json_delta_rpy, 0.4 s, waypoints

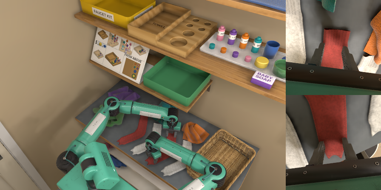R 455 -12 18, -1 0 -100, -40 -92 0, 40. L 665 -7 29, 0 -1 -100, 43 -90 0, 40. Base. Camera -156 -465 1362, 54 45 -71, 61 -79 -4

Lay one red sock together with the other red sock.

{"right": {"position": {"x": -0.4, "y": 0.0, "z": -4.4}}, "left": {"position": {"x": -0.2, "y": -0.2, "z": -4.8}}, "base": {"forward": -0.1, "left": -0.1, "turn_left": 0.0}}
